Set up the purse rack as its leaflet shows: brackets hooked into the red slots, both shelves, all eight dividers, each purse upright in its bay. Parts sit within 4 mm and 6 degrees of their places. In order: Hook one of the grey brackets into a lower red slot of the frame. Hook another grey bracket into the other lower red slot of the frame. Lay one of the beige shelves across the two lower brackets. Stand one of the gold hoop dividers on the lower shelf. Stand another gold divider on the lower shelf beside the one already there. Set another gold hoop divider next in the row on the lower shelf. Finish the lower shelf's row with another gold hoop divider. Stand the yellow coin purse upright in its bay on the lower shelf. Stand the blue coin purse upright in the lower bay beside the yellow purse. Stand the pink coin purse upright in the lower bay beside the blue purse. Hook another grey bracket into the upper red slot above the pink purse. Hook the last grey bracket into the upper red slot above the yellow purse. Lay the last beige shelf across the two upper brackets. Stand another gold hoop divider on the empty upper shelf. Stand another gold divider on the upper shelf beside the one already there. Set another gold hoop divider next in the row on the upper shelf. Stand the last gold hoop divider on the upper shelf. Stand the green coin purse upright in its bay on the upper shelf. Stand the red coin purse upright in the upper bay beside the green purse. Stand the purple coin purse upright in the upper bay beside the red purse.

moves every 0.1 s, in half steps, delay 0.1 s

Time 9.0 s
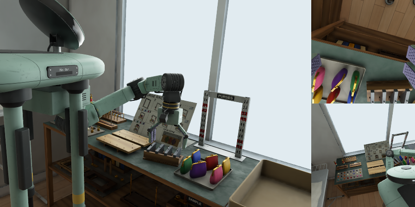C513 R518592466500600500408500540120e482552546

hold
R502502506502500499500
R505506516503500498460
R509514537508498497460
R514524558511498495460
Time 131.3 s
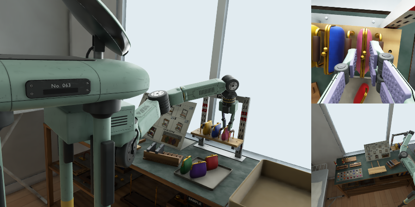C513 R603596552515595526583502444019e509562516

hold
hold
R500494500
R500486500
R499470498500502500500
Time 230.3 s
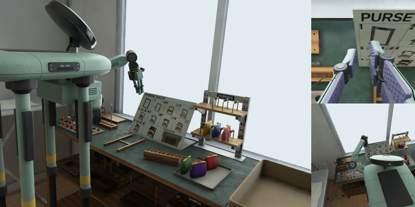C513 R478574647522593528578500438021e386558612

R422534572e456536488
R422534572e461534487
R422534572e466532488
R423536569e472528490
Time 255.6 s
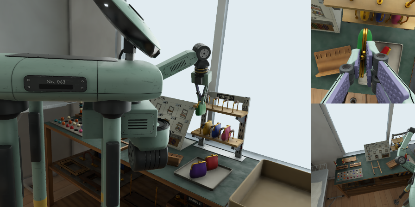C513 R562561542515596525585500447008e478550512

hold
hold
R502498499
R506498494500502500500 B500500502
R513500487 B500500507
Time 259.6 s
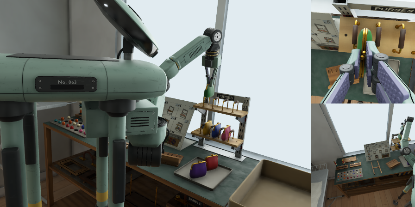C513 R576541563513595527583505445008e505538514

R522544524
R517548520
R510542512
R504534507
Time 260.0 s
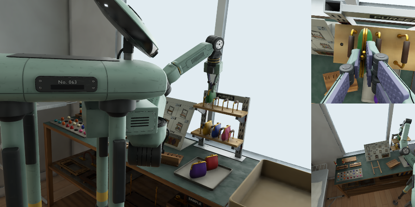C513 R581550568513595528584505445008e507543517

R501522502
R500514500
hold
hold
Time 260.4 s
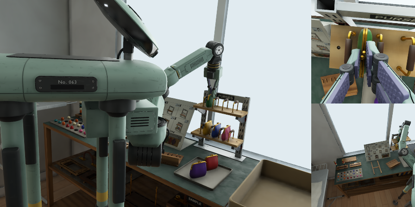C513 R581556569513595528584505445008e505546518

R500504500501500502510
hold
hold
hold
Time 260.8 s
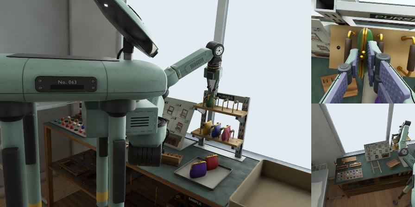C513 R581556569512595529584506445013e505546518

R500498500
hold
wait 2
R500494500
R500488500
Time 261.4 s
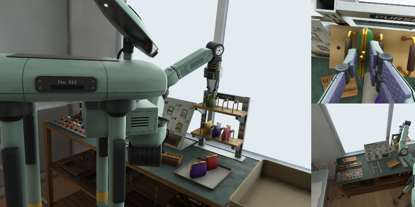C513 R581556569512595529584506445019e505546518

R501474497
R502464492
R512462478499504498500
R523466461499506498511
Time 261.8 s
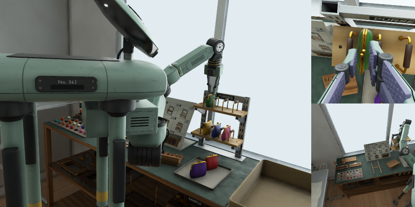C513 R582551568512595528584506445018e507543517

R530484443498508501500
R530502426498508501500
R518524417499510498500
R501540413499512498500
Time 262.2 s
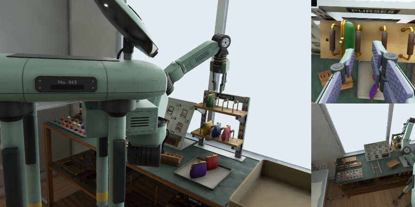C513 R587547557514595527581505441030e509541515

R484554417497512499500
R475566425497512499500
R470576436496512498500e433534517
R469584444494512499500e432532513
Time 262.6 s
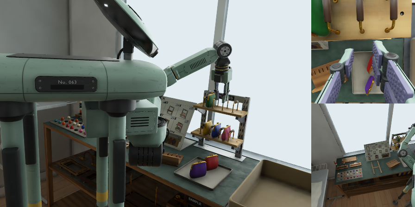C513 R586558539517595526575504434029e498547519

R467592450496512500500e440544515
R472596456496512500500
R478600462497512499500e449544509
R483600466497512499500e451526501
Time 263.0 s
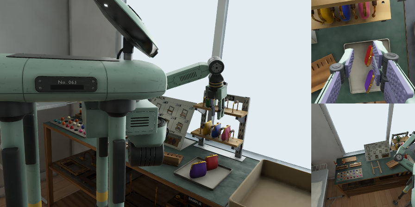C513 R580574529520595523570503428030e485556522

R484602468496512500500
R486600471496512500500
R490590478497510499500
R494576480497508499500
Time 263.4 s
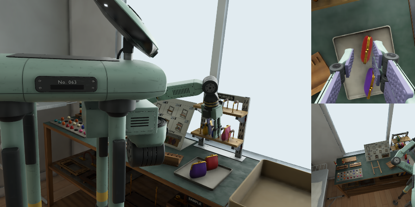C513 R576596521522596520563501423029e477564523

R496554486497506499500
R498532494
R499514498500502500500
hold
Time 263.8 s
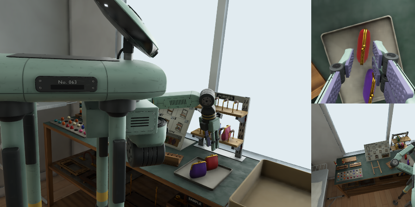C513 R575611518523596517559500419029e474571524

R500500500
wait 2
R501508502
R504518502500502500500
R507532503
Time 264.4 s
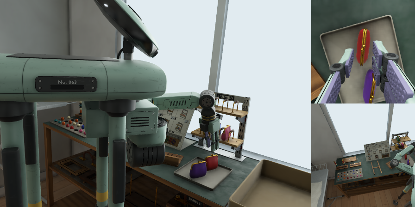C513 R575612518523596517559500419030e474572524

R507542503499504498500
R504542502
R500538500
R500528500
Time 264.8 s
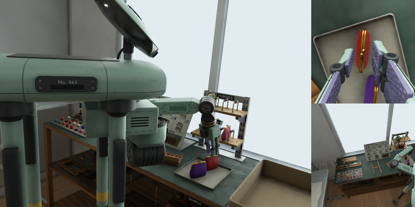C513 R577619518524596516557500418029e474576525

R500516500
R498508501
hold
R500500500
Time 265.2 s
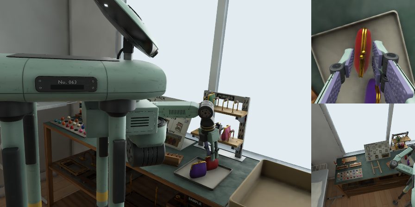C513 R576624519525596516557499418030e473578525

R502500499500500500478
hold
R500500500
hold
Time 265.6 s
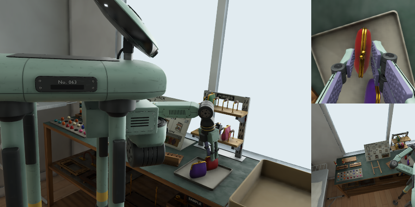C513 R577624518525596516557499418023e474578525

hold
hold
hold
R500500500500500500497
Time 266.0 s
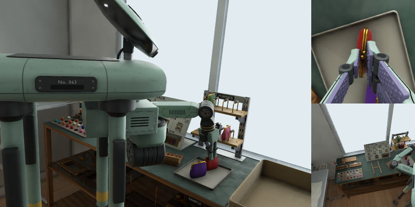C513 R576624519525596516557500418009e473578525

hold
hold
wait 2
R500496500
R500492500
